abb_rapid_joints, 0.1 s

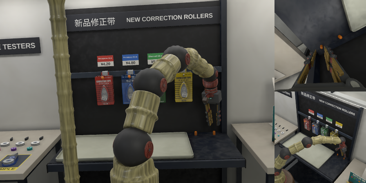R joints 23 34 27 49 0 55 2, 781 -322 81, 22 -10 -97, 42 91 0, 32. Torso joints 40. Base. Camera -919 -175 566, 97 15 -18, 15 -99 -5
MoveAbsJ [23.2,34.5,27.4,49.0,-0.1,54.9,1.8], vmax, fine, tool0;
g_MoveTo 32.2;
Set_torso [39.7];
Set_base [0.0,0.0,0.0];

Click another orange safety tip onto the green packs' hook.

MoveAbsJ [23.0,35.1,27.3,48.6,-0.4,54.3,1.9], vmax, fine, tool0;
